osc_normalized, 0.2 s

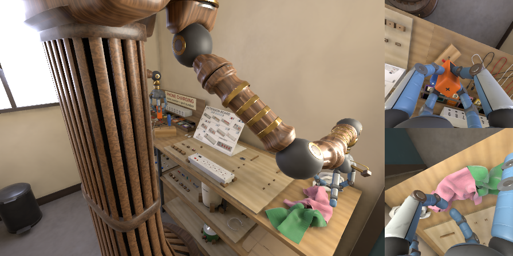R 501 -698 130, -1 0 -100, -15 99 0, 13, tips 0 -16 163, 146 0 158, 0 16 163, -146 0 158. L 578 528 249, -1 -2 -100, -80 60 -1, 35, tips 0 25 179, 27 -1 178, 0 -30 179, -27 0 178. Camera -393 -626 677, 72 58 -37, 63 -78 0

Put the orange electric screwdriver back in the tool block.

[0.000, 0.000, 0.000, 0.000, 0.000, 0.000, 0.87, 0.000, 0.000, 0.000, 0.000, 0.000, 0.000, 0.000, 0.000, 0.000, 0.000, 0.000, 0.000, 0.004, -0.003, -0.091, 0.000, 0.000, 0.000, 0.80, 0.000, 0.000, 0.000, 0.000, 0.000, 0.000, 0.000, 0.000, 0.000, 0.000, 0.000, 0.000]
